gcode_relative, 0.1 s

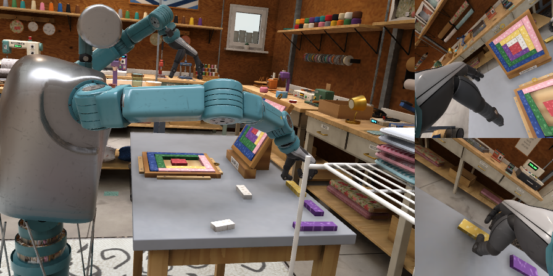R 712 -319 30, 6 18 -98, 94 -34 0, 19, tips 16 23 107, 17 71 108, 7 43 74. L 510 114 312, 0 0 -100, -100 0 0, 96, tips 15 12 123, 21 -106 124, 4 -106 125. Base. Camera -106 -1160 411, 48 85 -23, 87 -48 8

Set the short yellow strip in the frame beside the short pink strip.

T1 G91 G1 X0.2 Y0.0 Z-8.1 A0.0 B0.0 C0.0 S19.7
